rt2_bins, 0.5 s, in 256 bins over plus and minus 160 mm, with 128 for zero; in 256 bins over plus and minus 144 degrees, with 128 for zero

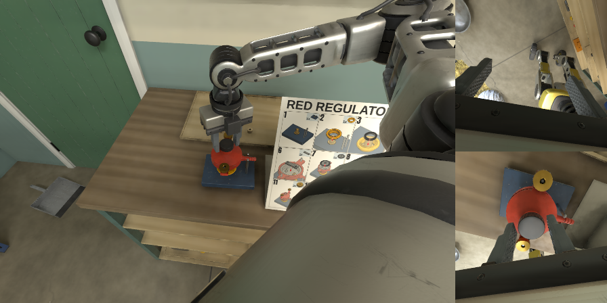R 369 -277 941, 1 0 -100, -29 -96 0, 46. L 292 278 1247, 0 0 -100, 0 -100 0, 110. Base. Head -41 51. Camera 98 -50 1342, 48 -41 -77, -65 -76 0

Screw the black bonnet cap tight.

0 128 128 128 128 128 159 149 128 128 128 128 128 128 0 128 128 128 128 128
